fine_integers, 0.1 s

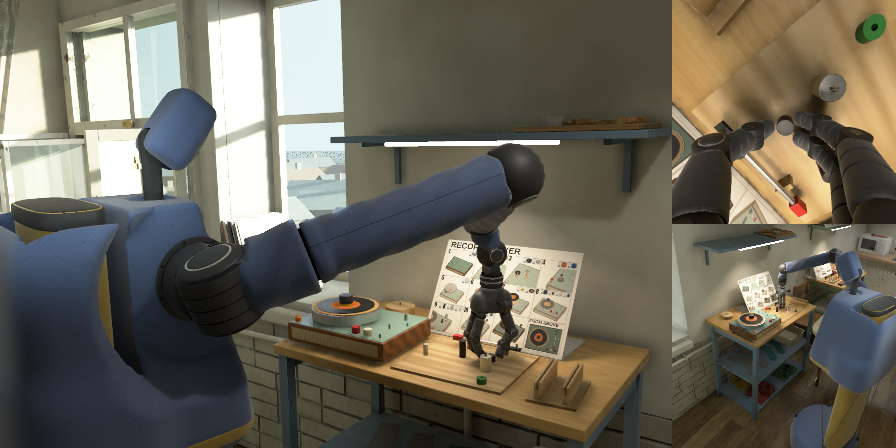R 857 -209 34, 0 -1 -100, -91 42 0, 24, tips 0 -24 177, 15 22 178, -15 23 178. Base. Camera -401 -1168 623, 61 78 -15, 78 -62 -3
85716,-20851,3436,16830,-26476,64,2410,0,-2392,17655,1517,2237,17810,-1517,2299,17847,0,0,0

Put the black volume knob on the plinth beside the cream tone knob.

85722,-20849,3075,16847,-26505,84,2442,0,-2386,17660,1517,2299,17820,-1517,2284,17849,3,3,-2
